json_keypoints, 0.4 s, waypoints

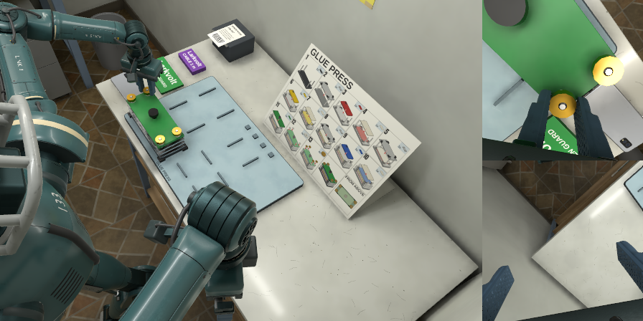R 404 -103 437, 0 0 -100, 0 100 0, 110. L 207 598 105, 0 0 -100, -91 42 0, 26. Base. Camera 393 -297 1054, 7 54 -84, 100 -8 4
{"right": {"points": [404.1, -102.6, 556.5, 404.1, -167.5, 436.5, 404.2, -37.5, 436.6]}, "left": {"points": [206.9, 598.6, 224.8, 185.7, 608.1, 104.9, 227.6, 588.9, 104.8]}, "base": [0.0, 0.0, 0.000]}

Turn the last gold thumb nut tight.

{"left": {"points": [207.0, 598.3, 225.0, 179.2, 611.2, 105.0, 234.4, 585.2, 105.0]}, "base": [-0.1, 0.0, 0.000]}
